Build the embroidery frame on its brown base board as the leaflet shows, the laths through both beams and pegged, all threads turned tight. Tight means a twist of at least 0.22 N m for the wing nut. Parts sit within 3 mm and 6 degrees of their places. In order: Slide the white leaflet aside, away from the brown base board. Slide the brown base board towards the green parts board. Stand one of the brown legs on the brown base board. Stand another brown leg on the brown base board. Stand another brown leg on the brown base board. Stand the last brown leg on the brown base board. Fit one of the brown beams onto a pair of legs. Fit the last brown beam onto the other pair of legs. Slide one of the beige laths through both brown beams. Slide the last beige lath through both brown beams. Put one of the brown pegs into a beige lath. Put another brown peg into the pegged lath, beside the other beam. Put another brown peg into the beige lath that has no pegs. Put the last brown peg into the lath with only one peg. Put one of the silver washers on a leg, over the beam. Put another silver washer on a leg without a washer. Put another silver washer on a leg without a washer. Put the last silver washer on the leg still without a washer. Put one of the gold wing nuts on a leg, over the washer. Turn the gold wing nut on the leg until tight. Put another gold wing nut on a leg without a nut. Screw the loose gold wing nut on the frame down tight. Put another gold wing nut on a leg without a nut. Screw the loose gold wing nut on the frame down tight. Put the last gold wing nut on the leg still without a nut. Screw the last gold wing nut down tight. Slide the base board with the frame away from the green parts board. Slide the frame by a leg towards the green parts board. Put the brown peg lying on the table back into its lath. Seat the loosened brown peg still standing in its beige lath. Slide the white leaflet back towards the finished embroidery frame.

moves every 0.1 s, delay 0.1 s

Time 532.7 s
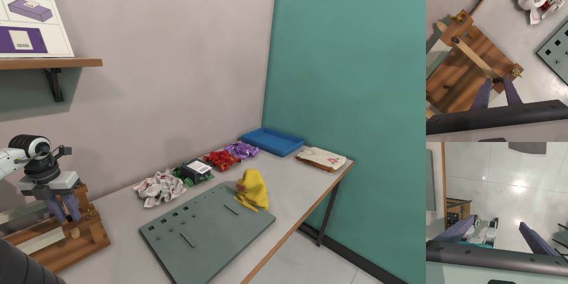C524 R590552259500600500566500425128e599497185 L388619369499599512600500506034e383558286 E549524

hold
hold
hold
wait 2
L500500500500500500476
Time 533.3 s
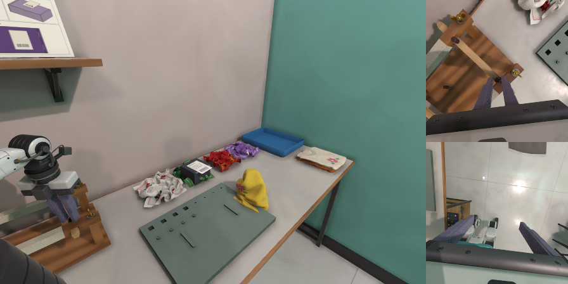C524 R590552259500600500566500425128e599497185 L388619369499599512600500506024e383558286 E549524

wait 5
L500500500500500500514
hold
hold
hold
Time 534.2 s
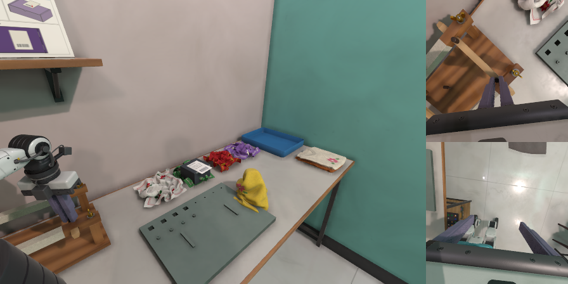C524 R590552259500600500566500425128e599497185 L389619369499599512600500506012e383558286 E549524

hold
hold
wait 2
L500491500
L499483501500498500504
